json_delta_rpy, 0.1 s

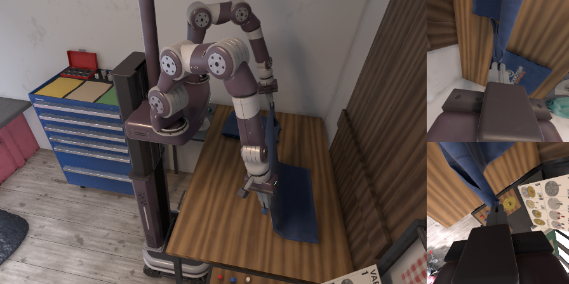R 427 -329 1137, 30 0 -96, 90 -35 28, 4. L 426 322 1135, 29 0 -96, -96 0 -29, 5. Base. Camera 337 -930 1865, -12 76 -64, 98 19 3

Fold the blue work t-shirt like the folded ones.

{"right": {"position": {"x": -13.5, "y": 0.2, "z": -11.2}, "rotation": {"roll": -0.2, "pitch": 2.0, "yaw": 0.0}, "grip": 0.00}, "left": {"position": {"x": -13.4, "y": 0.1, "z": -10.7}, "rotation": {"roll": 0.0, "pitch": 2.2, "yaw": 0.0}, "grip": 0.07}}
